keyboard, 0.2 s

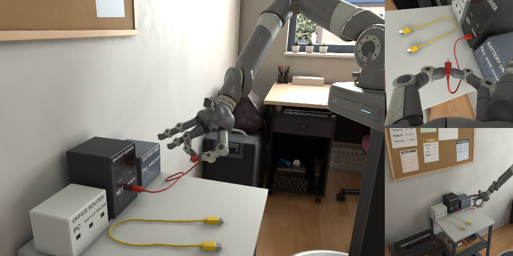R 12 360 859, -48 71 -52, -78 -7 62, 9, tips 0 -19 157, 30 127 155, 0 13 160, -30 124 157. Base. Camera 468, 0 30 95, 100 -1 0

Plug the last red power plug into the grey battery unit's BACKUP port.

> a8 f2 w10 e11 x9
